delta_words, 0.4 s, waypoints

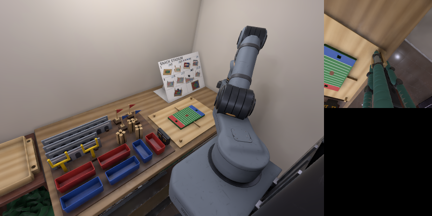R 424 638 798, -1 100 -1, 91 2 42, 42. Base. Camera 719, 4 63 78, 100 -6 0

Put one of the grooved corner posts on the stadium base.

R down 1 tipaway 0 open 15
